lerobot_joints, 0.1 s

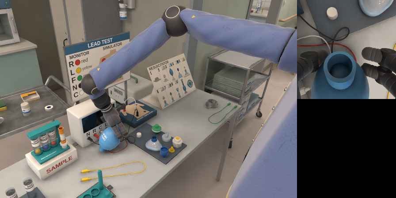R joints 97 -5 -133 71 -74 21 3, 804 5 98, -11 -37 -92, -94 35 -3, 55, tips 0 -43 176, 15 33 162, -15 35 165. Torso joints 803. Base. Camera 31 584 862, 61 -61 -50, -69 -72 2
{"j1.pos": 97.2, "j2.pos": -5.4, "j3.pos": -133.1, "j4.pos": 71.0, "j5.pos": -73.7, "j6.pos": 21.0, "j7.pos": 3.3, "grip.pos": 36, "thumb_x.pos": 0.0, "thumb_y.pos": -43.0, "thumb_z.pos": 176.1, "index_x.pos": 15.2, "index_y.pos": 32.9, "index_z.pos": 162.4, "middle_x.pos": -15.2, "middle_y.pos": 35.1, "middle_z.pos": 164.6, "t1.pos": 803.2, "forward.pos": 0.0, "left.pos": 0.0, "turn_left.pos": 0.0}

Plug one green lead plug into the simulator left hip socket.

{"j1.pos": 100.0, "j2.pos": -2.2, "j3.pos": -130.2, "j4.pos": 75.7, "j5.pos": -73.1, "j6.pos": 20.1, "j7.pos": 5.7, "grip.pos": 33, "thumb_x.pos": 0.0, "thumb_y.pos": -37.9, "thumb_z.pos": 175.5, "index_x.pos": 15.2, "index_y.pos": 30.4, "index_z.pos": 160.9, "middle_x.pos": -15.2, "middle_y.pos": 31.6, "middle_z.pos": 163.1, "t1.pos": 802.9, "forward.pos": 0.0, "left.pos": 0.0, "turn_left.pos": 0.0}
